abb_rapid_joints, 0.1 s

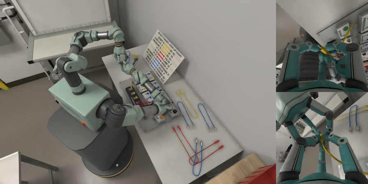R joints 58 30 -70 116 -141 32 -4, 493 104 178, 34 92 -21, 15 -28 -95, 7, tips 0 -12 146, 10 7 145, -9 6 144. L joints 93 33 -86 89 -108 114 -12, 496 127 166, -21 -20 -96, 84 -55 -7, 16, tips 0 19 132, 13 -8 131, -12 -7 131. Torso joints 330. Base. Camera -170 -502 1044, 47 32 -82, 57 -82 0
T_ROB_R: MoveAbsJ [58.0,29.8,-69.9,116.1,-140.5,31.9,-3.6], vmax, fine, tool0;
T_ROB_R: g_MoveTo 6.6;
T_ROB_R: Set_thumb [0.0,-11.5,145.6];
T_ROB_R: Set_index [9.8,6.7,144.8];
T_ROB_R: Set_middle [-8.8,5.7,144.4];
T_ROB_L: MoveAbsJ [93.4,32.6,-85.6,89.3,-108.4,113.5,-11.8], vmax, fine, tool0;
T_ROB_L: g_MoveTo 16.3;
T_ROB_L: Set_thumb [0.0,18.7,131.8];
T_ROB_L: Set_index [12.8,-8.3,131.3];
T_ROB_L: Set_middle [-12.5,-7.4,130.8];
Set_torso [329.6];
Set_base [0.0,0.0,0.0];

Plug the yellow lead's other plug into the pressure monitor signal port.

T_ROB_R: g_MoveTo 4.6;
T_ROB_R: Set_thumb [0.0,6.2,135.5];
T_ROB_R: Set_index [-11.1,-7.3,129.8];
T_ROB_R: Set_middle [10.7,-6.0,130.5];
T_ROB_L: g_MoveTo 28.4;
T_ROB_L: Set_thumb [0.0,22.2,131.8];
T_ROB_L: Set_index [19.8,-11.3,131.8];
T_ROB_L: Set_middle [-19.5,-11.0,131.3];
